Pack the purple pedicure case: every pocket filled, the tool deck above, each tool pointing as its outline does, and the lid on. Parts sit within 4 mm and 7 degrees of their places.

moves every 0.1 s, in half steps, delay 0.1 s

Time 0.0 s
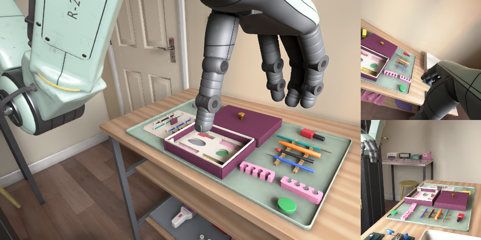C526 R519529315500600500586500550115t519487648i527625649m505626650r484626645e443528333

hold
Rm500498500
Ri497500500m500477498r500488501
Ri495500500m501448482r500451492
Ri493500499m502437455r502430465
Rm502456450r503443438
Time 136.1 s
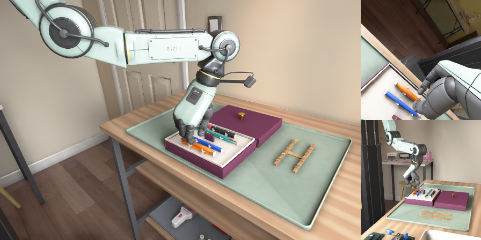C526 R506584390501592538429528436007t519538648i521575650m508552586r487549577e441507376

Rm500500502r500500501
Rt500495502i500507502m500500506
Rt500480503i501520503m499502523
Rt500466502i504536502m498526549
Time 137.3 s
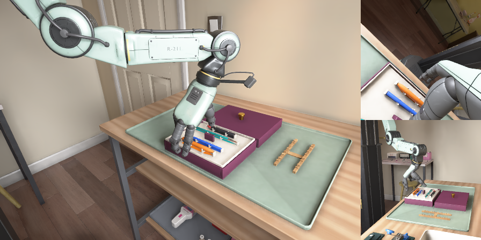C526 R506584390501592538429528436115t520487647i531620651m508625650r487548579e441507376

R510482513492492488500t500505501i500498499m500495500
R517480521487486482500t500508501i500496499m500492500
R523482529483482477500t500509501i500493499m500490500
R530486539478476473500t499510500i500492499m500489500
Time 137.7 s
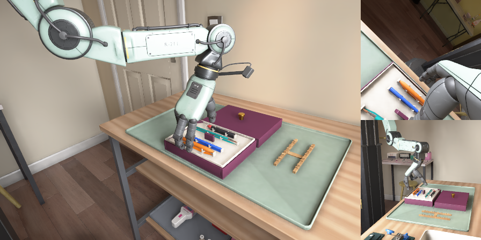C526 R509581392507594534435530430107t520492648i530616651m508620650r487548579e438508378

R535488545475470470500t499510500i500490500m500489500
R536490547473464471500t500511500i500490500m500490500
R536494547472460473500t500511500i500490500m500490500
R538498546473456475500t500511500i500490500m500489500
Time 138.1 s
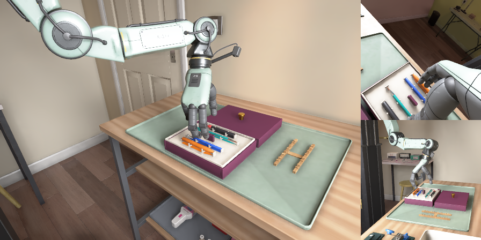C526 R517578401521596519460526412081t519505649i530604650m508606650r487548579e434508385

R541498545477454480500t500510500i500489500m500489500
R543498544482450484500t500510500i500489500m500489500
R544496546484448490500t500509500i500495500m500494500
R546496545488446493500t500508500i500495500m500495500
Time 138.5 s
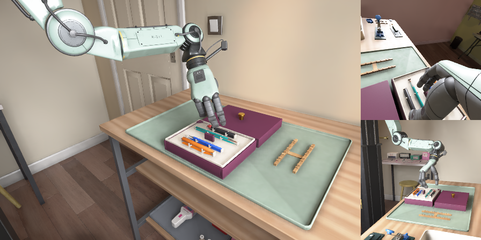C526 R526578411530595511497513401054t519519649i530591650m508592650r487548579e433508391

R547498544491444495500t500503500m500496500
R550498545495444498500t500499500i500499500m500499500
R553498546497446499500t500503499i500497499m500497499r500500499
R552498544498452496500t500501500i500499500m500499500r500500501
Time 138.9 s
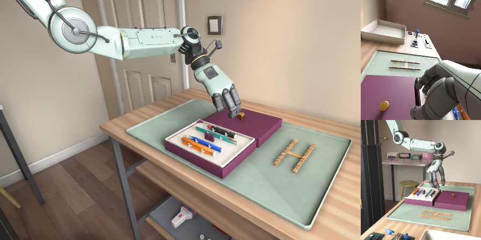C526 R536577422527595516539505408043t519525649i530586650m508587650r487548579e434507393

R549496543499458494500t500502500i500499500r500500501
R541498540500466496500i500501500
R533498533500476496500
R523504520500486496500
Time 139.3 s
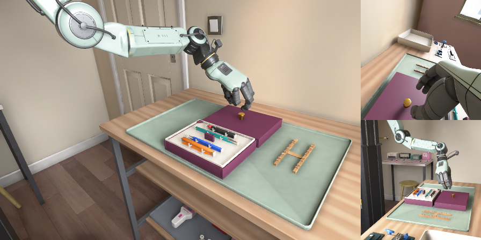C526 R547577432523595523567502425040t519526649i530585650m508586650r487548580e438504395

R514508511501492497500
R506506504
hold
hold
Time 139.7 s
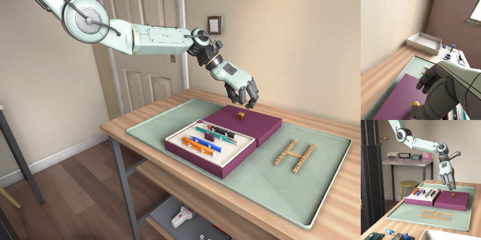C526 R550577436523594524572500431040t519527649i530586650m508586650r487548580e441502397

hold
R500510500t500502500i500499500m500498500
R499522498t500501500i500501500m500499500
R499534498t500505499i500498500m500498499r500500498
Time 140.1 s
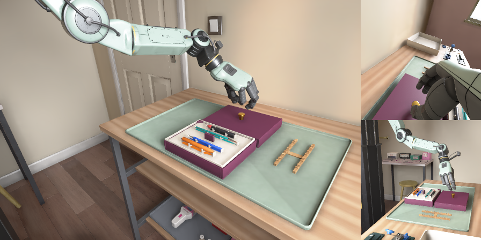C526 R550578436523594525572500431039t519527649i530586650m508586650r487548580e441502397

R500544500t500501500i500499500m501499500r500500499
R500540500i500501500
R498532501t500503500i500499500m500498500r500500499
R500520500t500500501i500499500m500499500r500500501
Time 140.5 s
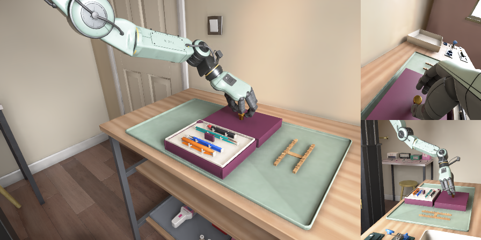C526 R550587435523594525572500431036t519529648i530585650m508584650r487548579e445499399

R499512498t500501500i500499500
Rt500499500i500499500
R500500500t500499500
hold
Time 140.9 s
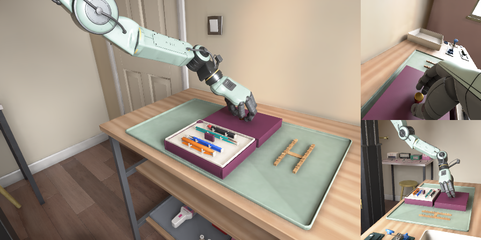C526 R550590435523594525572500431034t520530649i530583650m508583650r487548580e447498400

hold
Rt500504500i500498500m500497500
Rt500506500i500496500m500495500
Rm500495500
Rt500505500i500496500m500495500
Rt500504500i500496500m500495500
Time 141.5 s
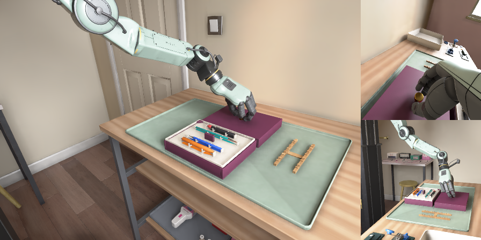C526 R550590435523594525572500431026t520534649i530580650m508579650r487548580e447498400

Rt500505500i500496500m500495500
Rt500500499i500496500m500495500
Ri500496501m499500500
Ri500496500m500500499
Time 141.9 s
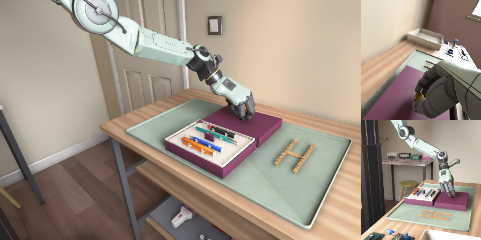C526 R550590435523594525572500431018t520537649i530576650m508574650r487548580e447498400

Ri500494500
Rt501507499i500497499m500495499r500500499
Rt501514497i499495498m499492498r500500496
Rt502518495i498493497m499491497
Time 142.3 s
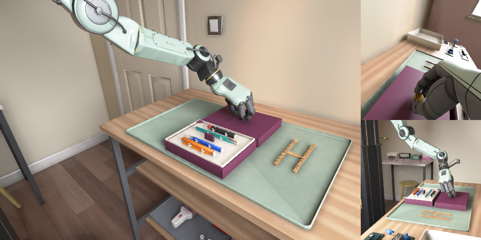C526 R550590435523594525572500431017t519536648i531572651m508573649r487548580e447498400

Rt501513496i499494497m500494497r500500496
Rt501514496i499492497m500494497r500500497
Rr500500497
Rt501513497r500501497
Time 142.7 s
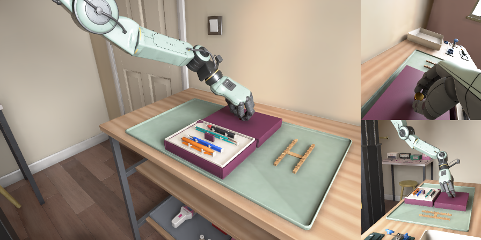C526 R550590435523594525572500431014t520538648i531572650m508572649r487549574e447498400

hold
Rr500501497
R500492500
R500478500t501513496r500501497
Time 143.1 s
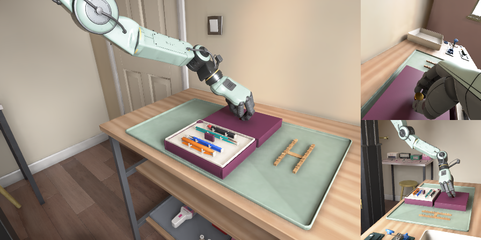C526 R550590435523594525572500431014t520538648i531572650m508571649r487550571e447498400

R500460500
R497442499
R489438490m500494498r500501499
R474452473t501516496i498492498m500493498
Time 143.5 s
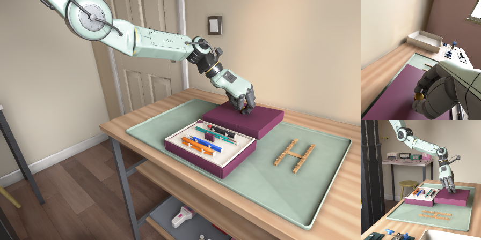C526 R550584435523594525572500431014t520538648i531572650m508571649r487551568e442502397

R461464461t501518494i498491497m500492497
R450472451500502500500t502519494i498490497m500491496
R437482437
R427492426m499490496
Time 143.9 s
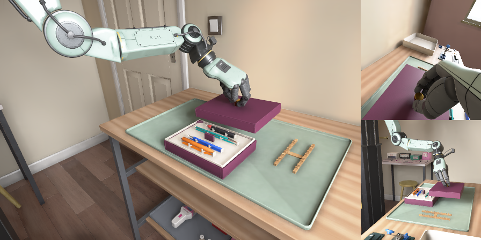C526 R542572427524594525572500430014t519539648i531572650m508571650r487551567e430510389

R422498420500502500500
R424502423
R432504431498502501500
R444508442
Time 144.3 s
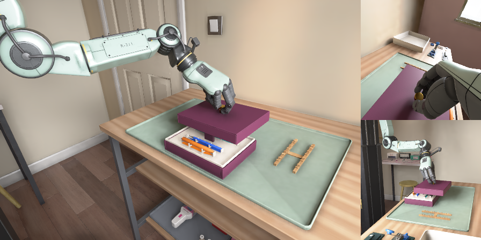C526 R525571411524594525571500430014t520539648i531572650m507571650r487551567e410517376

R458514458
R475518474
R490520489
R496518497
